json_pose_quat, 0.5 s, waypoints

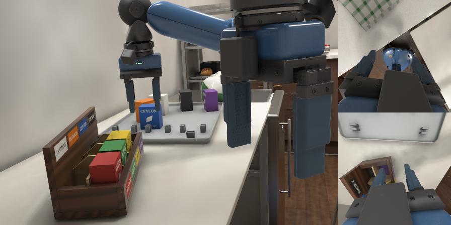R 517 -338 123, -2 -7 -100, -91 42 -1, 50. L 562 156 165, 0 0 -100, 0 -100 0, 94. Base. Camera 787 418 287, -39 -89 -23, -91 42 -8
{"right": {"position": [0.517, -0.338, 0.123], "rotation": [0.029, 0.536, -0.843, 0.023], "gripper": 0.050}, "left": {"position": [0.562, 0.156, 0.165], "rotation": [0.000, 1.000, 0.000, 0.000], "gripper": 0.094}, "base": [0.000, 0.000, 0.000]}

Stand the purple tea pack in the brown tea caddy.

{"right": {"position": [0.366, -0.459, 0.124], "rotation": [0.020, 0.553, -0.833, 0.019], "gripper": 0.053}}
